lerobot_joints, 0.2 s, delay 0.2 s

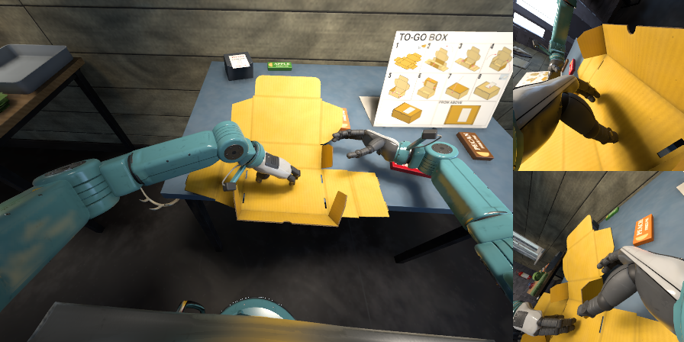R joints 44 36 -29 55 124 -64 4, 577 -220 891, -20 97 -11, 96 17 -24, 83, tips 15 -3 124, 21 96 126, 4 96 126. L joints 63 22 -74 94 62 -53 -30, 484 -27 824, 25 -2 -97, -1 100 -3, 79, tips 15 -1 125, 21 -95 126, 4 -96 126. Torso joints 279. Base. Head 4 54. Camera 152 5 1324, 59 4 -81, 7 -100 0
{"right_j1.pos": 44.4, "right_j2.pos": 35.8, "right_j3.pos": -29.5, "right_j4.pos": 54.6, "right_j5.pos": 124.3, "right_j6.pos": -64.3, "right_j7.pos": 3.6, "right_grip.pos": 87, "right_thumb_x.pos": 15.4, "right_thumb_y.pos": -2.7, "right_thumb_z.pos": 124.3, "right_index_x.pos": 20.8, "right_index_y.pos": 95.7, "right_index_z.pos": 125.6, "right_middle_x.pos": 4.3, "right_middle_y.pos": 95.7, "right_middle_z.pos": 125.5, "left_j1.pos": 62.8, "left_j2.pos": 21.9, "left_j3.pos": -73.7, "left_j4.pos": 93.7, "left_j5.pos": 62.0, "left_j6.pos": -52.6, "left_j7.pos": -29.8, "left_grip.pos": 83, "left_thumb_x.pos": 14.7, "left_thumb_y.pos": -0.8, "left_thumb_z.pos": 125.2, "left_index_x.pos": 20.8, "left_index_y.pos": -95.1, "left_index_z.pos": 125.6, "left_middle_x.pos": 4.1, "left_middle_y.pos": -95.5, "left_middle_z.pos": 125.6, "t1.pos": 279.0, "forward.pos": 0.0, "left.pos": 0.0, "turn_left.pos": 0.0, "pan.pos": 4.0, "tilt.pos": 54.0}

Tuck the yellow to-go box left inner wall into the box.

{"right_j1.pos": 44.8, "right_j2.pos": 35.5, "right_j3.pos": -29.6, "right_j4.pos": 53.9, "right_j5.pos": 124.2, "right_j6.pos": -64.4, "right_j7.pos": 3.4, "right_grip.pos": 87, "right_thumb_x.pos": 15.5, "right_thumb_y.pos": -3.0, "right_thumb_z.pos": 124.3, "right_index_x.pos": 20.7, "right_index_y.pos": 95.9, "right_index_z.pos": 125.9, "right_middle_x.pos": 4.3, "right_middle_y.pos": 95.7, "right_middle_z.pos": 125.5, "left_j1.pos": 62.2, "left_j2.pos": 20.5, "left_j3.pos": -73.8, "left_j4.pos": 87.6, "left_j5.pos": 64.8, "left_j6.pos": -49.8, "left_j7.pos": -36.0, "left_grip.pos": 87, "left_thumb_x.pos": 14.7, "left_thumb_y.pos": 2.6, "left_thumb_z.pos": 124.6, "left_index_x.pos": 20.8, "left_index_y.pos": -96.6, "left_index_z.pos": 125.3, "left_middle_x.pos": 4.2, "left_middle_y.pos": -96.2, "left_middle_z.pos": 125.6, "t1.pos": 278.9, "forward.pos": 0.0, "left.pos": 0.0, "turn_left.pos": 0.0, "pan.pos": 4.1, "tilt.pos": 54.0}
